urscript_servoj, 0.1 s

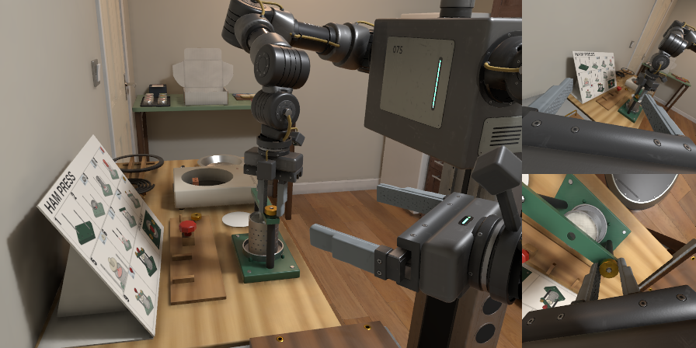R joints 102 -3 -108 100 -70 8 144, 448 14 1002, 0 0 -100, -74 67 0, 29. L joints 10 64 15 97 -59 44 -123, 497 418 1179, 45 -89 -7, -89 -45 9, 110. Torso joints 808. Camera 716 763 1364, -29 -89 -34, -95 30 2
servoj([1.7804, -0.0558, -1.8868, 1.7384, -1.2153, 0.1482, 2.5210]) # right
rq_move(189) # right
servoj([0.1710, 1.1102, 0.2595, 1.6900, -1.0366, 0.7687, -2.1389]) # left
rq_move(0) # left
set_torso([0.808])

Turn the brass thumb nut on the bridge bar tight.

servoj([1.7800, -0.0590, -1.8861, 1.7365, -1.2159, 0.1485, 2.5230]) # right
rq_move(154) # right
servoj([0.1701, 1.1107, 0.2600, 1.6886, -1.0369, 0.7703, -2.1397]) # left
